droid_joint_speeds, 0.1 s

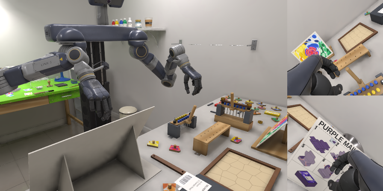R joints 86 76 -82 137 58 -80 48, 369 -252 233, 0 0 -100, 100 0 0, 20, tips 15 30 124, 24 64 125, 6 65 126, -10 41 66, -21 39 60. L joints 65 50 -62 123 42 -99 28, 438 257 232, 0 0 -100, -100 0 0, 20, tips 15 -30 124, 24 -64 125, 6 -65 125, -10 -40 66, -21 -39 60. Torso joints 615. Base. Camera 940 -597 509, -68 67 -29, 70 71 -1

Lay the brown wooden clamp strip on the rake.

[0.05, -0.01, 0.00, 0.02, 0.01, 0.01, -0.02, 0.79, 0.000, 0.000, 0.000, 0.000, 0.000, 0.000, 0.000, 0.000, 0.000, 0.000, 0.000, 0.000, 0.000, 0.000, 0.000, 0.00, 0.00, 0.00, 0.03, 0.00, -0.02, 0.02, 0.79, 0.000, 0.000, 0.000, 0.000, 0.000, 0.000, 0.000, 0.000, 0.000, 0.000, 0.000, 0.000, 0.000, 0.000, 0.000, 0.000, 0.029, -0.296, 0.00]
